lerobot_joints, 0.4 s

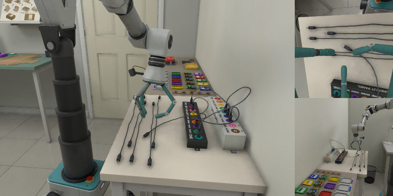R joints 84 32 -125 111 73 -72 17, 441 -170 60, -9 -25 -96, 35 90 -26, 47, tips 0 -30 167, 26 15 168, -25 15 167. Torso joints 514. Base. Camera 611 -817 426, -23 90 -38, 97 25 0
{"j1.pos": 83.7, "j2.pos": 31.7, "j3.pos": -124.6, "j4.pos": 111.4, "j5.pos": 73.1, "j6.pos": -72.4, "j7.pos": 16.9, "grip.pos": 27, "thumb_x.pos": 0.0, "thumb_y.pos": -30.1, "thumb_z.pos": 167.3, "index_x.pos": 25.8, "index_y.pos": 15.0, "index_z.pos": 167.6, "middle_x.pos": -25.3, "middle_y.pos": 14.9, "middle_z.pos": 167.5, "t1.pos": 514.2, "forward.pos": 0.0, "left.pos": 0.0, "turn_left.pos": 0.0}

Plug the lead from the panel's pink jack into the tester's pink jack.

{"j1.pos": 76.7, "j2.pos": 26.9, "j3.pos": -127.1, "j4.pos": 105.0, "j5.pos": 66.3, "j6.pos": -74.6, "j7.pos": 9.1, "grip.pos": 27, "thumb_x.pos": 0.0, "thumb_y.pos": -30.1, "thumb_z.pos": 167.2, "index_x.pos": 26.3, "index_y.pos": 14.5, "index_z.pos": 167.7, "middle_x.pos": -25.5, "middle_y.pos": 15.1, "middle_z.pos": 167.5, "t1.pos": 513.8, "forward.pos": 0.0, "left.pos": 0.0, "turn_left.pos": 0.0}
